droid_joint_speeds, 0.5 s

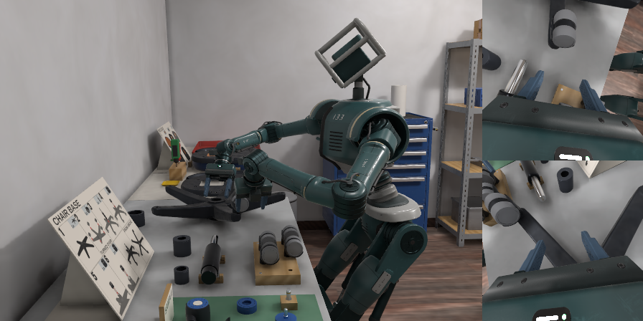R joints 69 53 -79 98 -82 47 -33, 524 -136 875, 27 63 -73, 93 -38 2, 70. L joints 55 48 -55 109 -88 76 -36, 434 114 895, 1 -57 -82, -100 -5 2, 71. Torso joints 344. Base. Camera 647 1493 1326, -13 -97 -20, -99 14 -3

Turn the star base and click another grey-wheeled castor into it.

[0.01, 0.17, -0.05, 0.12, -1.03, -0.14, 1.57, 0.36, -0.28, 0.49, 0.15, -0.15, 0.37, 0.06, -0.90, 0.36, 0.000, 0.000, 0.000, 0.000]
